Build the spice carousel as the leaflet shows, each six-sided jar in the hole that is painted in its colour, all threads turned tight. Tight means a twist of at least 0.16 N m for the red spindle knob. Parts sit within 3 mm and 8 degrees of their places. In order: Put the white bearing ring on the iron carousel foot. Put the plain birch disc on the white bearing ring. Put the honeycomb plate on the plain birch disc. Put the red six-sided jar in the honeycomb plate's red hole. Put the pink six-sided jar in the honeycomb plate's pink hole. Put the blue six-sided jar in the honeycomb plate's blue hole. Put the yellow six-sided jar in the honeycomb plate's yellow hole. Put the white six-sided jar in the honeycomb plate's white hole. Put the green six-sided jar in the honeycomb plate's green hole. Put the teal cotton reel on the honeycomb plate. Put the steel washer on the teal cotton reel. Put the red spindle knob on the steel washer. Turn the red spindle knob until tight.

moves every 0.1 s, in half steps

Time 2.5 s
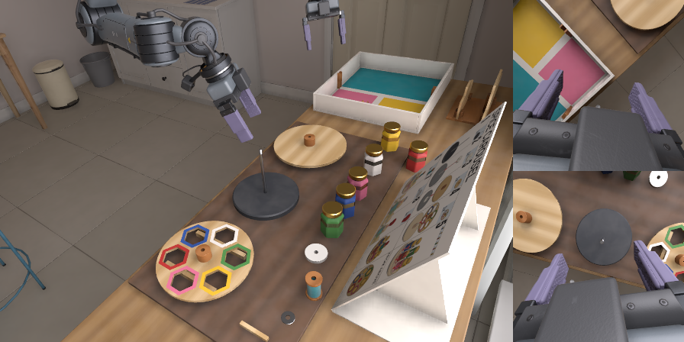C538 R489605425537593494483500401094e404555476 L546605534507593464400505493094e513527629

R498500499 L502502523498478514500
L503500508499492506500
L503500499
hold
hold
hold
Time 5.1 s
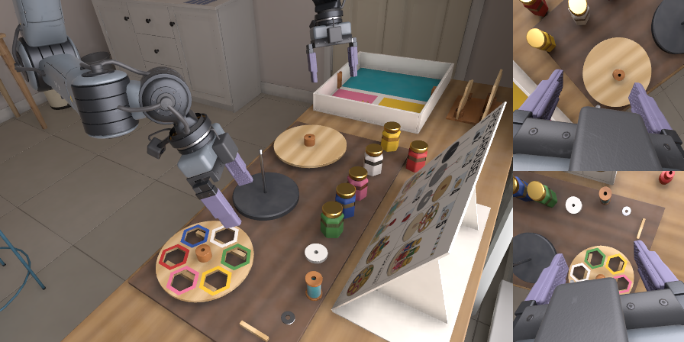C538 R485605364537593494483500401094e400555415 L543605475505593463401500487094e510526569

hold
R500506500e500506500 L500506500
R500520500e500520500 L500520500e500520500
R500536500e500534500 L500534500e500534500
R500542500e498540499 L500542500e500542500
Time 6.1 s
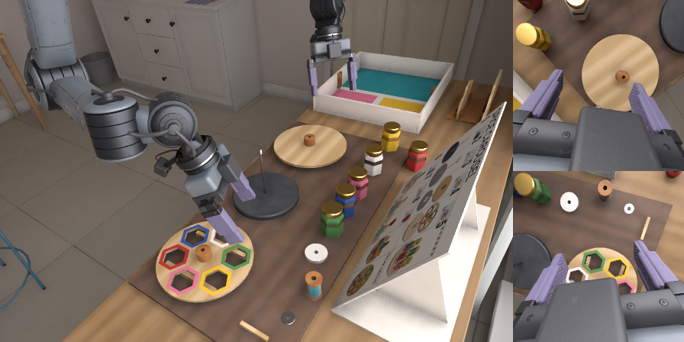C538 R486615363537593494483500401094e400565415 L543615475505593463401500487094e510536569

hold
R507508503501500498470 L492508498497496501460
R516516508500500496500 L483518499494490499500
R529530514498502490500 L470534499486482498500
R542544520498502486500 L457548502480474495500
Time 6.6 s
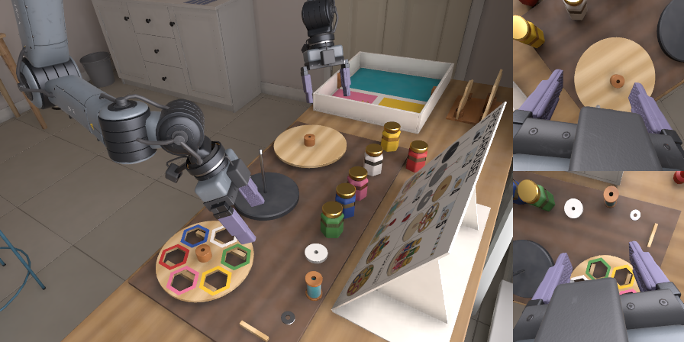C538 R491620366542591494483501402074e396563415 L538620474509590457403499477090e500536570

R552554525495502482500 L448560502477466492500
R559560525494504480500 L445564503476462491500
R561564526494504480500 L449560505478464490500
R564562528494502480500 L455552506484470488500
R561556526496502480500 L469536505487478490500
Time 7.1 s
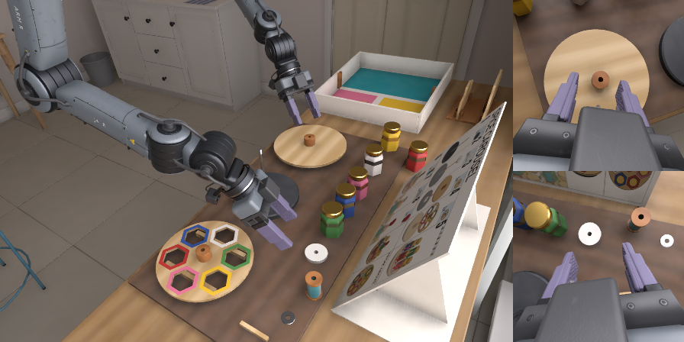C538 R507637373557582489481500402064e397563414 L525636475531579447414500449054e467536562

R552546522497502483500 L479522503492486494500
R536532517496502489500 L493510501
R522520510496502494500 L498504499
R509510504
R502502501501500498500
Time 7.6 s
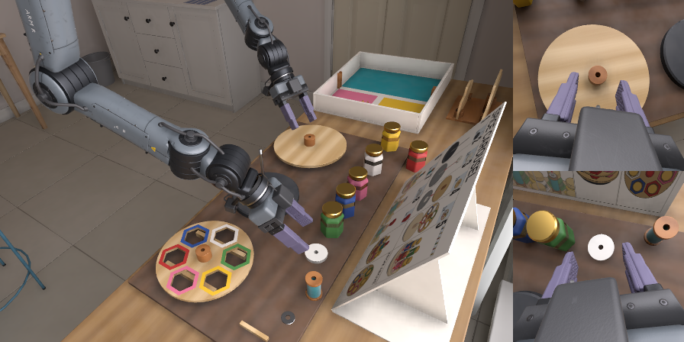C538 R514643376562577487479500402064e402565415 L523638476535577446416500446054e462536560

hold
hold
R507508499500500500496
R515518496
R526532492
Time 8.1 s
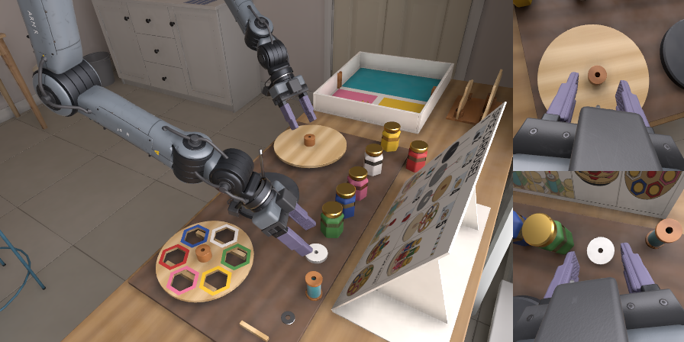C538 R516646375563577487479500402060e404566414 L523638476535577446416500446054e462536560

R531540490
R525536494
R514526498
R503518499
R501510498500500500474
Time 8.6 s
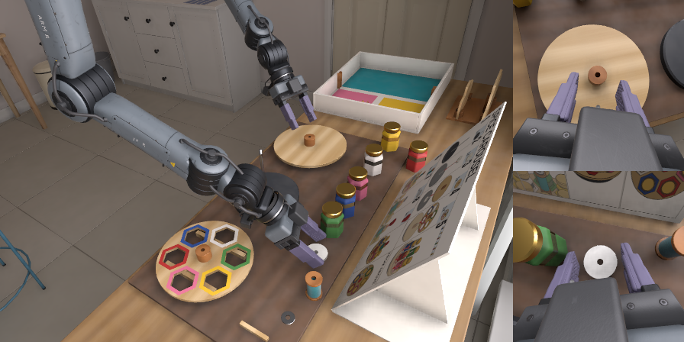C538 R521654374563577487479500402060e412569411 L523638476535577446416500446054e462536560

R501504498
R500502500
hold
hold
hold
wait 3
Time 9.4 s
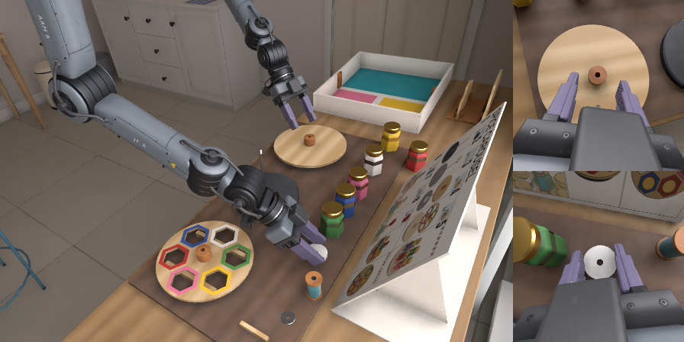C538 R521654374563577487479500402043e412569410 L523638476535577446416500446054e462536560

R500490500
R495474502499496502500
R481456509499492502500
R464444516501490503500
R444444529503488504500e433478519
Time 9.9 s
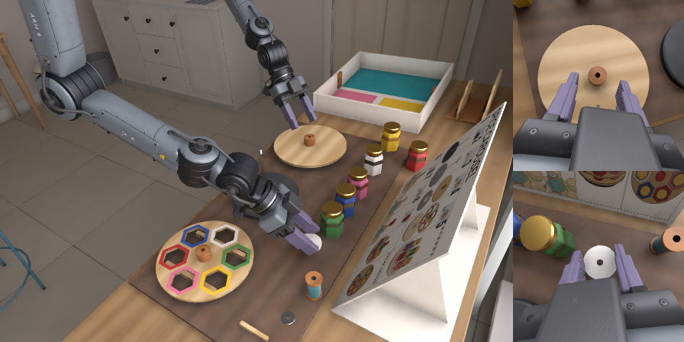C538 R517645376562578490484500401043e405567411 L523638476535577446416500446054e463536560

R432446541501486503500e426470525
R438446557501486503500
R452444570500486504500
R469444580500486504500
R480444584501488503500
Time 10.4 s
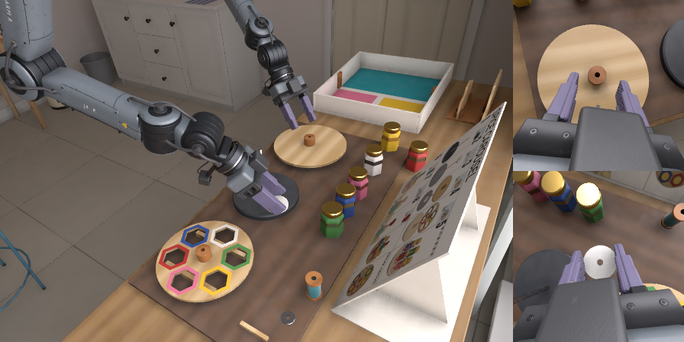C538 R502630393560580498497500400043e387558419 L523638476535577446416500446054e463536560

R482442585501488503500
R482442585500486504500
R480444584500488504500
R481448582500488504500
R485466570500488504500
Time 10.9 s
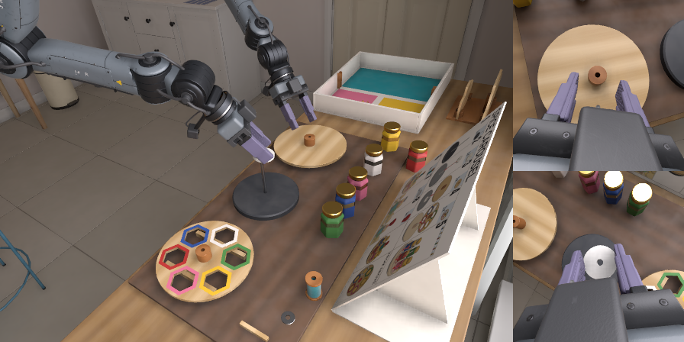C538 R497614416557582506509501400043e378549428 L523638476535577446416500446054e462536560

R490486555499488502500
R496506531499492502500
R497520512501496503500
R501518503
R500510500
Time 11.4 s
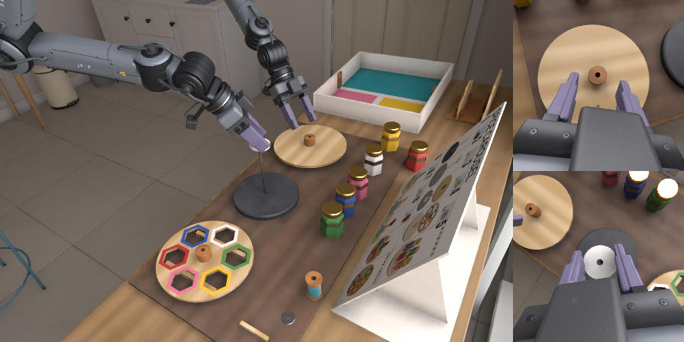C538 R495615424554583509515501401043e378548429 L523638476535577446416500446054e462536560

R500504500
hold
hold
R501500498
Re500498504
R499502497499500497500
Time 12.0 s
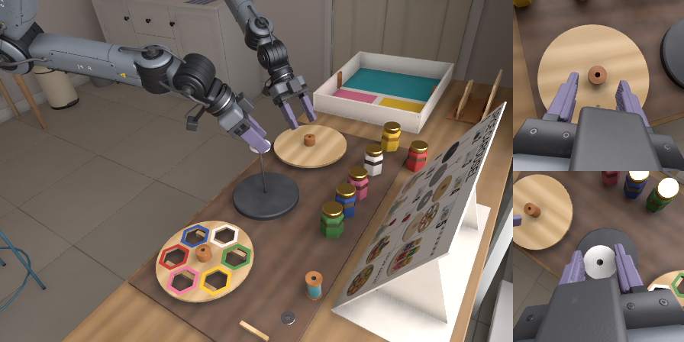C538 R495616423555583509515501401043e378548429 L523638476535577446416500446054e462536560

R496504498
R496506498
R500508500
R502510501
R500510500
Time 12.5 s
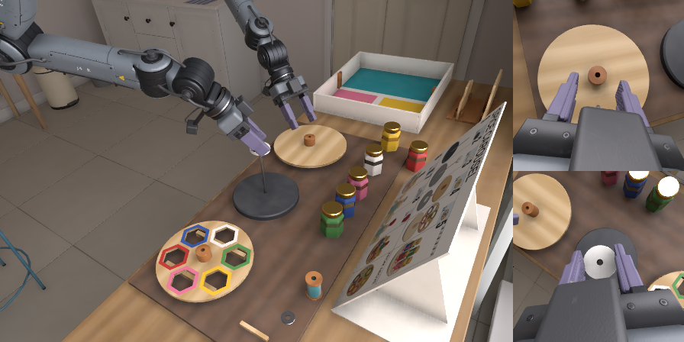C538 R495618423555583509515500401043e378548428 L523638476535577446416500446054e462536560

R500510500
R503510499
R502510501
R500510500
R498510499500500496500
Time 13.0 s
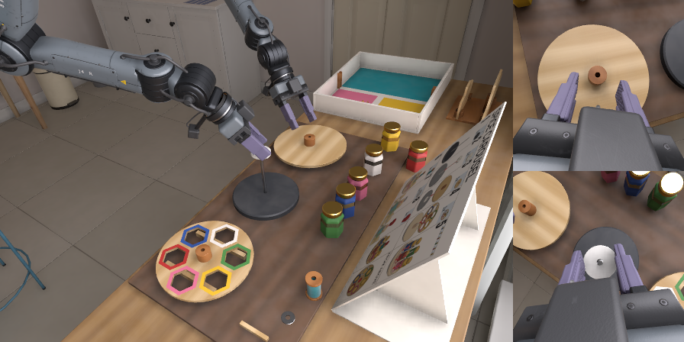C538 R495621423555583509515500401043e379549428 L523638476535577446416500446054e462536560

R498508499501498489500
hold
R498502499502500496500
hold
hold
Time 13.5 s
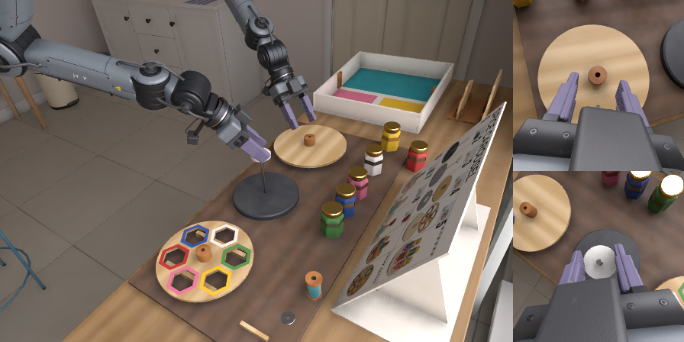C538 R495622423560579510516500401043e377548426 L523638476535577446416500446054e462536560

R498508499499500497500 L502504496500500500496
R498518499501500494500 L506510492
R498532499501500494500 L508514488
R498548499500500496500 L509518486
R498566499 L509522485
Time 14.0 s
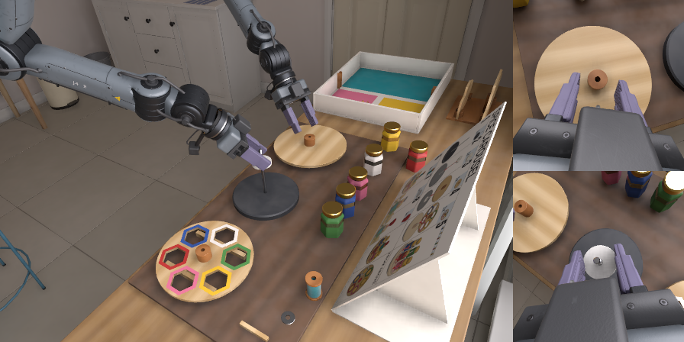C538 R495629423563577510516500401043e377549424 L525641473535577446416500446050e464540557

R498578499e526522497 L511524481
R498576499500500500500e528522498 L509524485
R498566499 L508520488
R497548501 L504516491
R498530499 L503516495
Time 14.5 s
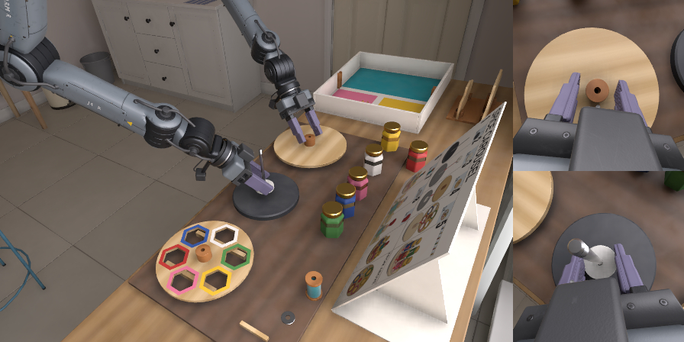C538 R495647423564576510516500401043e384555422 L527647470535577446416500446050e466545553

R498516499 L502512496
R498510499500500500517 L500508500500500500468
R498506499 L499506502
L500504500
R498502499
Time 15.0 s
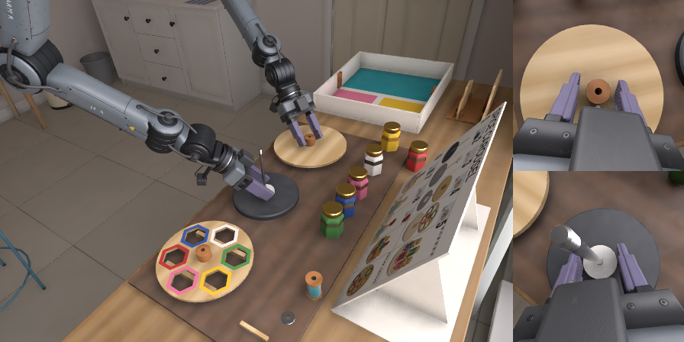C538 R495650423564576510516500401057e385556422 L527649469535577446416500446050e467546552

hold
hold
hold
hold
hold
R494490499499498502500 L500488500
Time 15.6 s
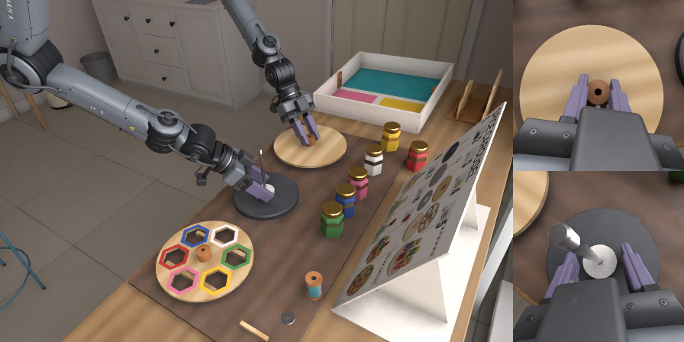C538 R494650423564576510516500401060e386556422 L527649469535577446416500446029e467546552

R484480497501496503494 L500472500500504500500
R466472484500490504500 L498448499500508500500
R454468465498486508500 L498424499502510501500
R446476441498484510500 L494408495502512501500
R446486426498482508500 L491404487502514501500
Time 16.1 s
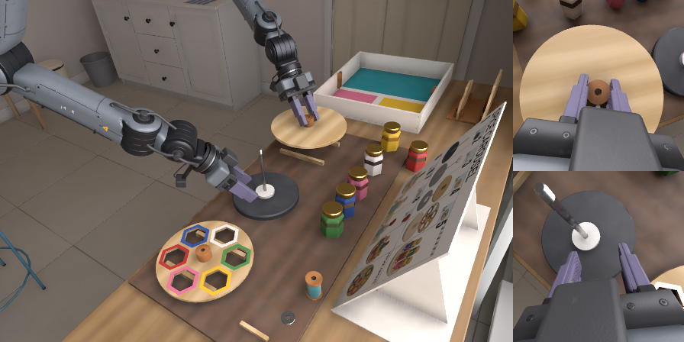C538 R483643413557581516527500404054e376552413 L526630469530578445412500453029e467539560

R444492416498482508500 L481410469502514501500
R445492414496482509500 L468420450502516501500
R444492416496482509500e481482427 L454442434500516500500
R446492417498482508500e485480429 L445462423500514500500
R444494416498482510500 L444474416502514501500
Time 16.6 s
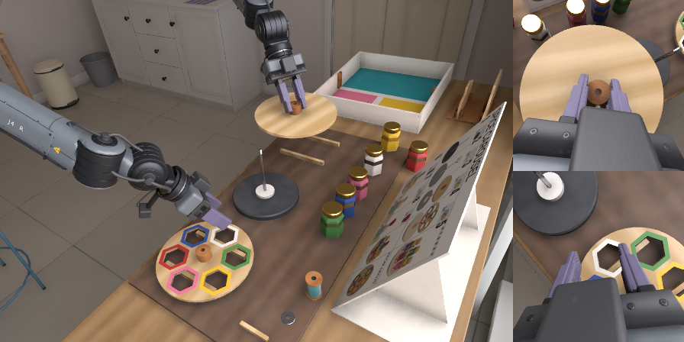C538 R468641390547585523543500410054e369547392 L515614452521579443406501466029e465537560

R444494416496482509500 L442480413502514501500
R452492424497484507500 L443482414502514501500
R456494435497488507500 L442484417502512501500
R469496454497490505500 L442482417502512501500
R481498474498494504500 L444484421502514501500
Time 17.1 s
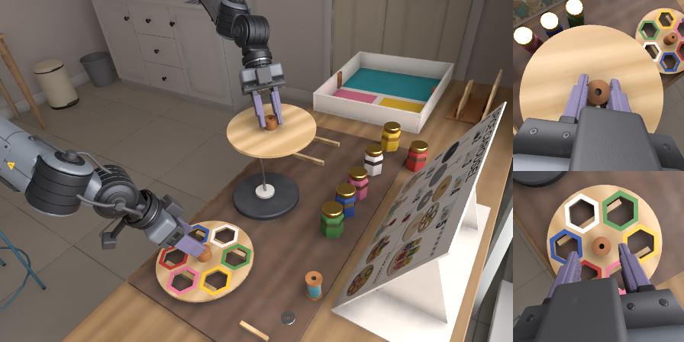C538 R456639373538589525554500416054e367540376 L499609429513580442402500479029e454546542

R493500488 L456498435502512501500e479522441
L469514454502510501500e489518457
L482520476500508500500
L493524492
L500518500500502500500
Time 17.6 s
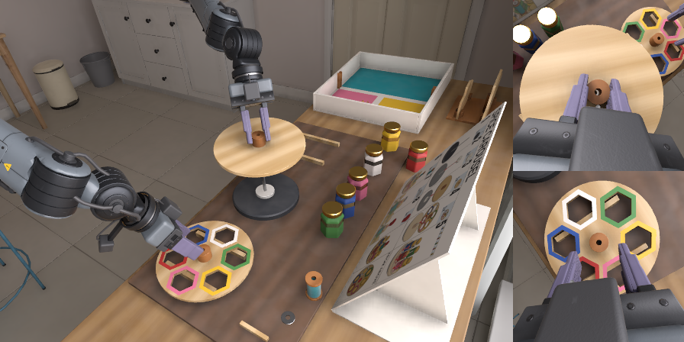C538 R456639372538589525554500416054e367539374 L493613420509581442401500486029e453550533

L500510500
hold
hold
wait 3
L501500503
L501502503
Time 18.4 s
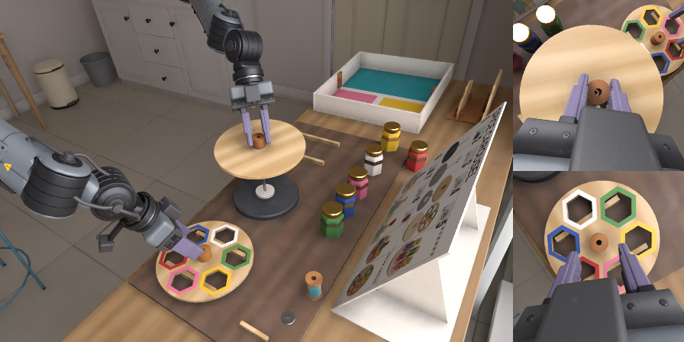C538 R455639372538589525554500416054e367539374 L493614420508581442401500486029e453551533

L501504503
L500506500
L500508500
L500508500
L500510500
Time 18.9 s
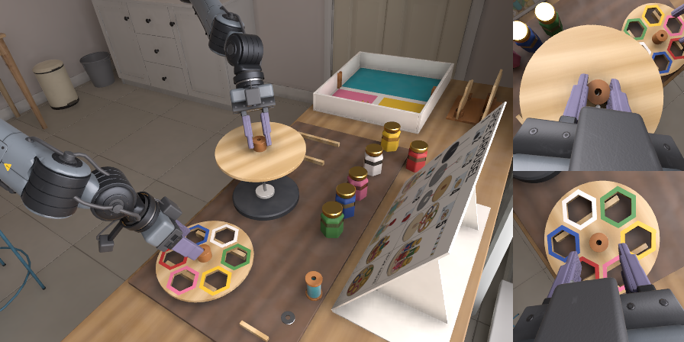C538 R456639372538589525554500416054e367539374 L493616420508581442401500486029e454551533

L501510498
L501510498
L500508500
L499508502496500500500
L499508502494500499500
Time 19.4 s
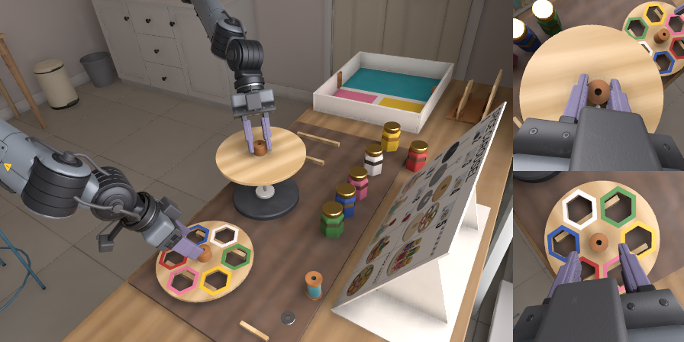C538 R456639372538589525554500416054e367539374 L493619420509580441401500486029e454552533

L501506503496500500500
hold
hold
L499498502
R500500500500500500496 L499500502
R505506504 L499510502496500498500
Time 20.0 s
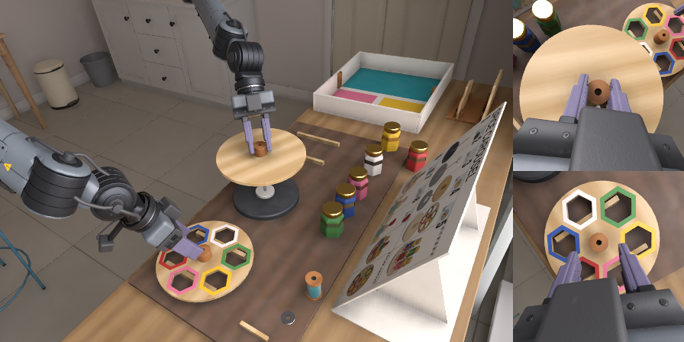C538 R456639372538589525554500416054e367539374 L493620420509579439401500486029e455551534

R510512507 L499524502494500499500
R515520511 L501548503
R519526511 L499568502
R521528512 L499580502500500500500
R518528513 L499582502e516518476
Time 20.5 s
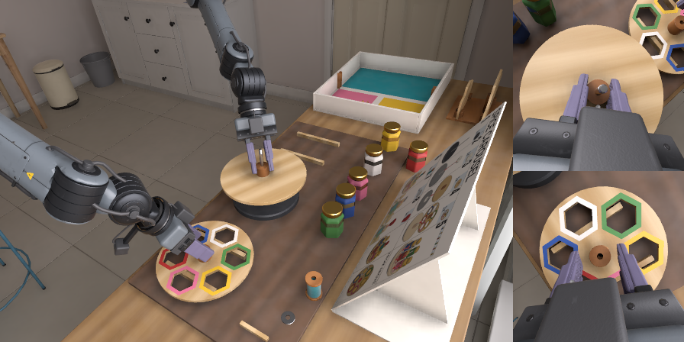C538 R460646375538589525554500416050e371545376 L493637420509577437401500486029e459555532

R513524510 L499564502e510516478
R508520506 L499540502e509510486
R504514502 L499522502e506506492
R502510501500500500468 L499512502500500500521
L499506502
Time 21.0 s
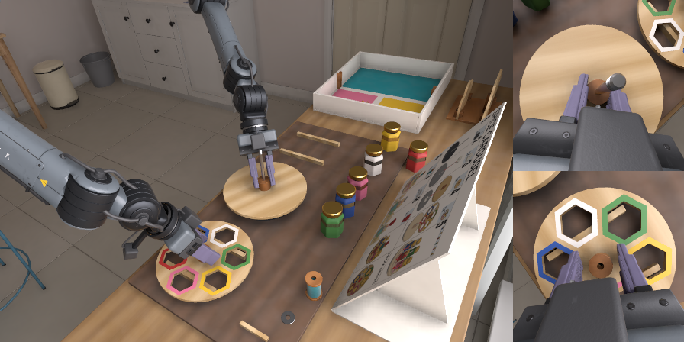C538 R462650376538589525554500416050e374548378 L493646420509577436401500486029e461557529

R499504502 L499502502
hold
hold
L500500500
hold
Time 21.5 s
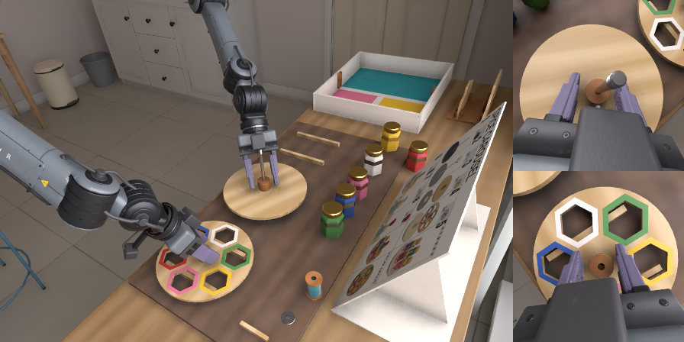C538 R462650377538589525554500416039e374548378 L493646421509577437401500486050e461557529

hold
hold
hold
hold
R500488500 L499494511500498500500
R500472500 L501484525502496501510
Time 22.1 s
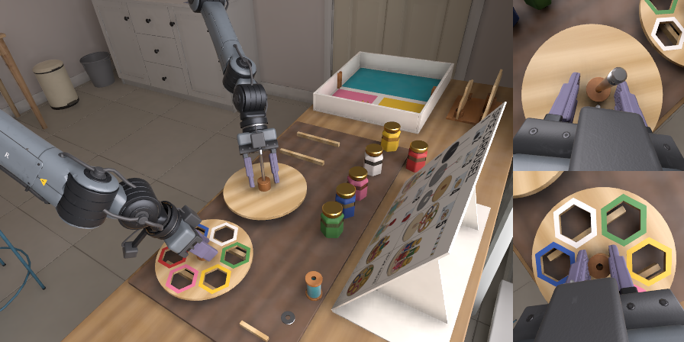C538 R462649376538589525554500416029e374548378 L493645422510577437401500485050e461557529

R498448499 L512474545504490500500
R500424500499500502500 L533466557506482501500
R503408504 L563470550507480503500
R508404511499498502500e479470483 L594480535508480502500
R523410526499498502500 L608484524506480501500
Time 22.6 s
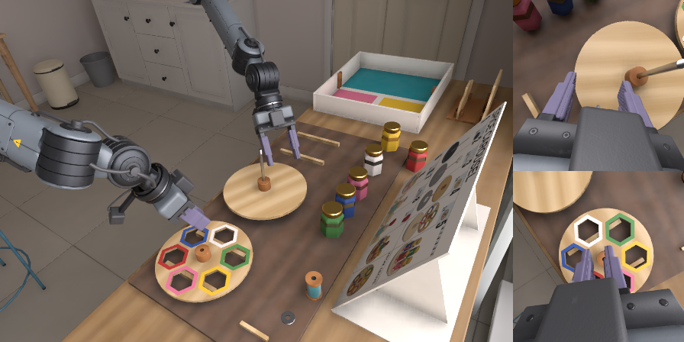C538 R463626378536590524555500416018e368539374 L509638434518581444405500469060e460553537

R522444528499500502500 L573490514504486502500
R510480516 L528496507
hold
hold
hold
